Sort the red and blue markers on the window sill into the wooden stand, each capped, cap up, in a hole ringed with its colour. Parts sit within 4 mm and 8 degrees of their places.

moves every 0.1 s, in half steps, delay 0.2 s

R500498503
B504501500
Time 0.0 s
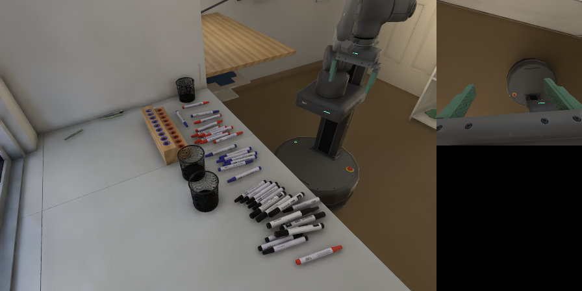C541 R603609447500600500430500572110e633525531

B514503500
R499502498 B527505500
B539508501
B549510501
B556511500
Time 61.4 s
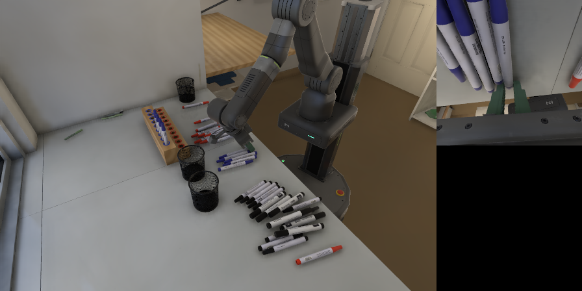C541 R524668441547587518463500593013e553549459

R496498519
R496500517
R496500511500500500507
hold
hold
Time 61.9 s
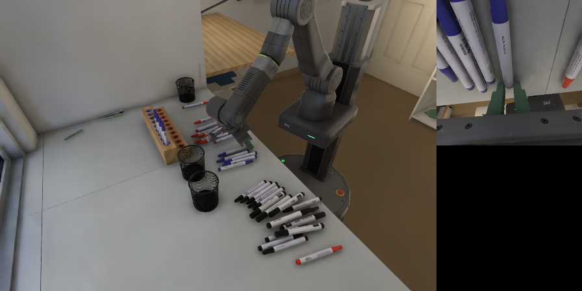C541 R523668444547586518463500593013e552549461

R501498502
hold
hold
R490500495
R470500489
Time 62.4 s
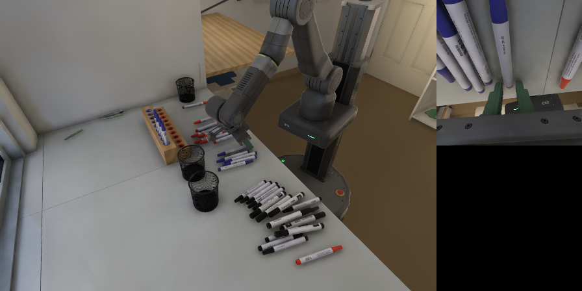C541 R523668444547586518463500593020e552548461

R449498480
R434498475
R441500477
R464500486
R485498494
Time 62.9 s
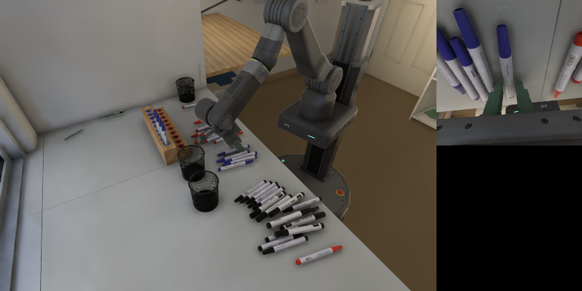C541 R510668440547586519463500593020e544556458

hold
hold
R503498500498500501480
hold
hold
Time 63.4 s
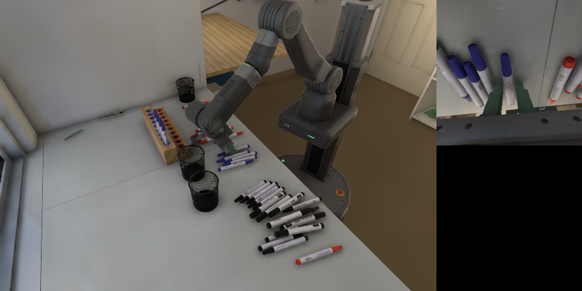C541 R507668438547586518463500593020e543557458

hold
hold
hold
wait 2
R500480500501500502500
R498462501500500503500
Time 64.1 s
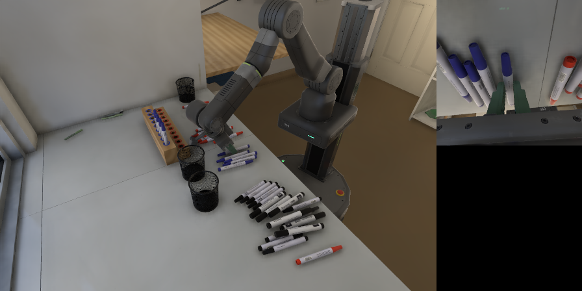C541 R507668438547587518463501593012e543556458

R491452505496500514500
R482450510495500525500
R473452512496500532500
R465458511494500536500
R461462512494500536500
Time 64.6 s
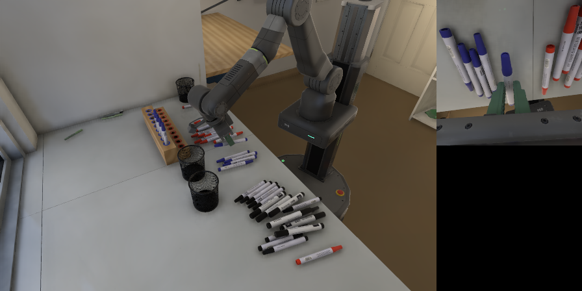C541 R503656440531594515463497593012e552547464

R462464514494500536500
R460466515494498539500
R458466515494498539500
R456468513493498538500
R455470515491498536500
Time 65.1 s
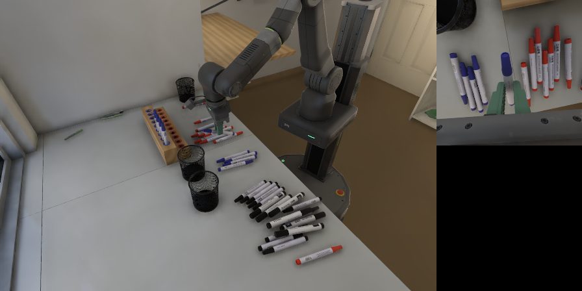C541 R491647443496599510465490593012e562537473

R453472519491496536500
R450472519491494536500
R447472518490494537500
R446474520489494536500
R443474522487492534500
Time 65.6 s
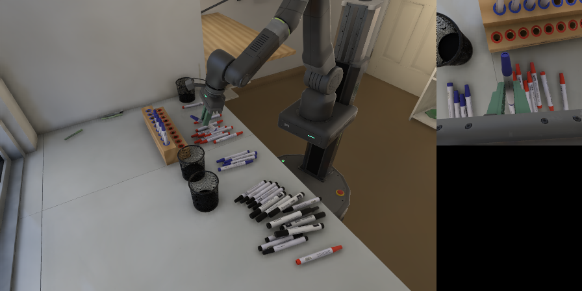C541 R476638448459591499465486593012e568533480

R438476523484492534500
R433478523483490533500
R431478524482490531500
R430482525481488530500
R427482525481486527500
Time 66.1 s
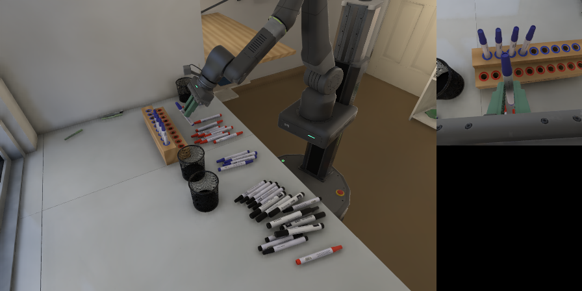C541 R459633454437575483462488592012e565532486

R424486525478486524500
R424490525478484521500
R430496523480482517500
R442502518483486514500
R458508509489490509500
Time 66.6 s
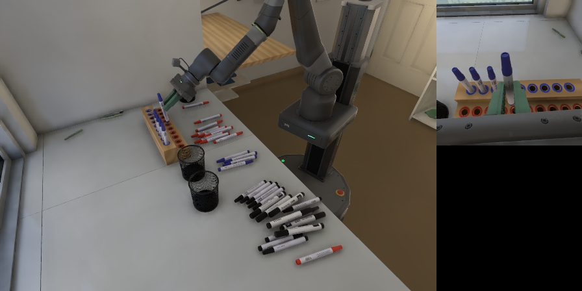C541 R439631460427556460450496587012e550539492

R474512504494494505500
R488510502
R500508500
hold
hold
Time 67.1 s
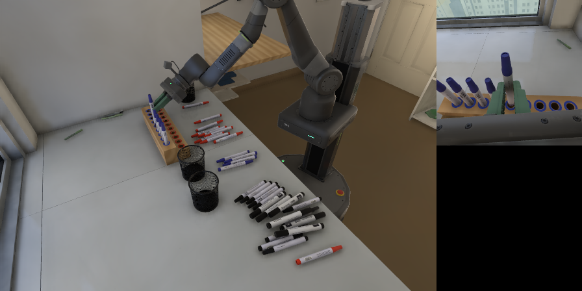C541 R432634461427550454446499584012e542544494

hold
R503500500
R503506500
R503508500
R503508500
R503510500
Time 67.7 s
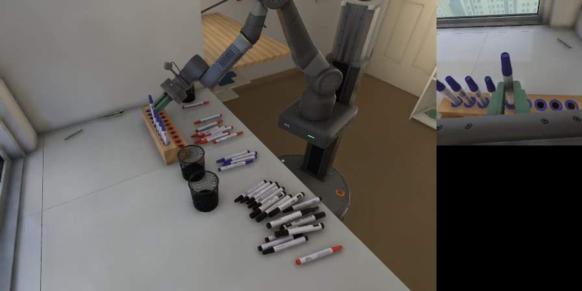C541 R432635461427550454446499584012e541544493

R503510500
R503508500
R503508500
R503510500
R503508500
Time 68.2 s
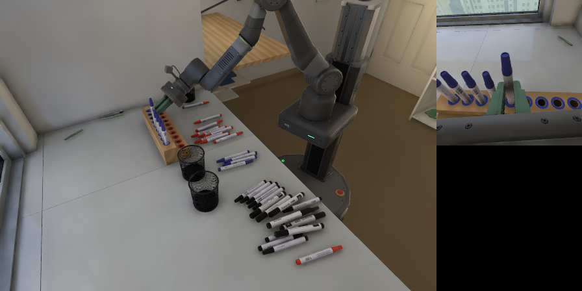C541 R432639461427550454446499584012e540546493

R503508500
R504508502
R503510500
R503510500
R503508500
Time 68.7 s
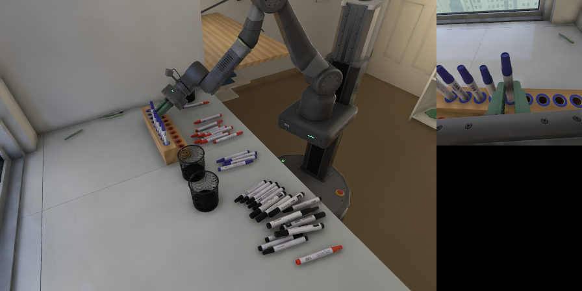C541 R432641461427550454446499584012e538547492

R503508500
R503508500
R503508500
R503508500
hold
